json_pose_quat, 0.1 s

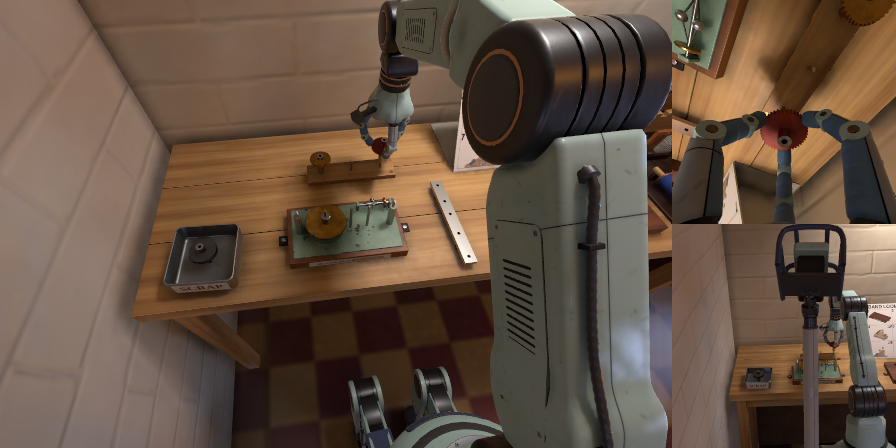R 579 15 90, 1 1 -100, 100 -1 1, 46, tips 0 -30 146, 27 15 146, -28 17 146. Base. Camera 52 200 575, 55 -8 -83, -14 -99 0
{"arm": {"position": [0.579, 0.015, 0.090], "rotation": [0.000, -0.711, -0.703, -0.005], "gripper": 0.046, "thumb": [0.000, -0.030, 0.146], "index": [0.027, 0.015, 0.146], "middle": [-0.028, 0.017, 0.146]}, "base": [0.000, 0.000, 0.000]}

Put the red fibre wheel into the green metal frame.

{"arm": {"position": [0.573, 0.018, 0.135], "gripper": 0.032, "thumb": [0.000, -0.020, 0.142], "index": [0.014, 0.009, 0.142], "middle": [-0.014, 0.008, 0.141]}}
